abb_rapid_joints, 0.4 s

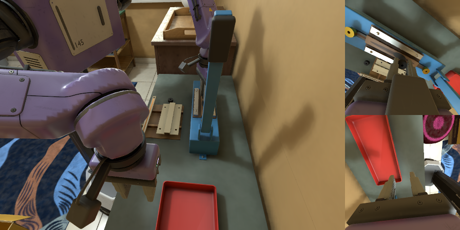R joints 123 64 48 105 -53 -90 -45, 487 -338 185, 0 0 -100, -96 -28 0, 40. L joints 128 2 29 94 -23 -50 95, 506 78 133, 1 0 -100, 59 -81 1, 24. Torso joints 773. Base. Camera 624 -451 524, -32 67 -67, 91 40 -4
T_ROB_R: MoveAbsJ [123.2,64.3,47.9,105.2,-52.5,-90.2,-45.1], vmax, fine, tool0;
T_ROB_R: g_MoveTo 39.9;
T_ROB_L: MoveAbsJ [127.7,2.0,29.0,94.0,-22.8,-50.5,94.5], vmax, fine, tool0;
T_ROB_L: g_MoveTo 23.8;
Set_torso [773.4];
Set_base [0.0,0.0,0.0];

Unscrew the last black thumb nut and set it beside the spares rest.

T_ROB_R: MoveAbsJ [123.2,64.3,47.9,105.2,-52.6,-90.1,-45.1], vmax, fine, tool0;
T_ROB_L: MoveAbsJ [133.2,19.0,30.4,118.2,-47.7,-47.0,57.4], vmax, fine, tool0;
T_ROB_L: g_MoveTo 18.6;
